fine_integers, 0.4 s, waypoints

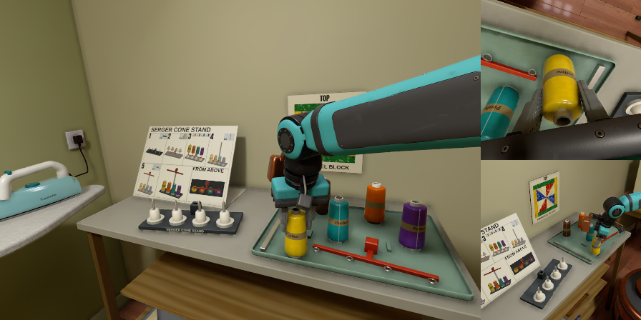R 483 208 80, 26 5 -96, -16 99 1, 47. Camera -54 282 379, 96 8 -25, 7 -100 -6
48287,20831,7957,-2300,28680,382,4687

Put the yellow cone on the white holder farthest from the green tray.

48494,21429,12405,-2297,28681,386,3688
